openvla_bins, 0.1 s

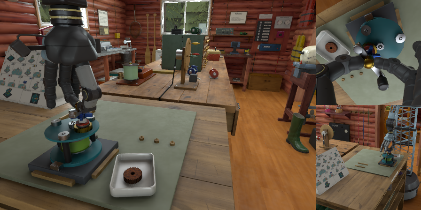R -181 6 438, -2 93 36, -73 -25 63, 15, tips 0 -19 156, 30 95 177, 0 19 159, -30 95 177. Camera 1223, 1 -93 -35

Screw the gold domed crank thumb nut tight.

128 128 127 128 161 140 1 128 128 128 128 128 128 128 128 128 128 128 128
